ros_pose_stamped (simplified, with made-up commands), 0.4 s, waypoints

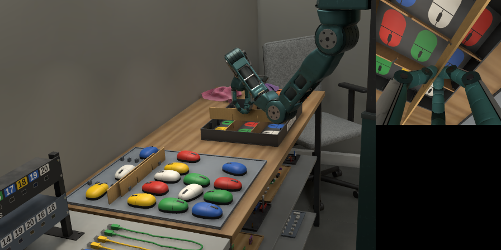R 517 -77 112, -1 -4 -100, -36 93 -4, 0, tips 0 -10 153, 6 3 151, -6 3 152. Base. Camera -669 1366 701, 69 -65 -32, -70 -71 -7
pose: {position: {x: 0.5169, y: -0.0769, z: 0.1117}, orientation: {x: 0.183, y: -0.983, z: 0.021, w: 0.008}}
gripper: {position: 0.0000}
thumb: {thumb_x: 0.0000, thumb_y: -0.0101, thumb_z: 0.1525}
index: {index_x: 0.0060, index_y: 0.0035, index_z: 0.1510}
middle: {middle_x: -0.0059, middle_y: 0.0034, middle_z: 0.1516}
base: {forward: 0.0000, left: 0.0000, turn_left: 0.000}

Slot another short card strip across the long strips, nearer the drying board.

pose: {position: {x: 0.5167, y: -0.0761, z: 0.1081}, orientation: {x: 0.184, y: -0.983, z: 0.023, w: 0.011}}
gripper: {position: 0.0182}
thumb: {thumb_x: 0.0000, thumb_y: 0.0120, thumb_z: 0.1394}
index: {index_x: -0.0169, index_y: -0.0095, index_z: 0.1330}
middle: {middle_x: 0.0180, middle_y: -0.0105, middle_z: 0.1327}
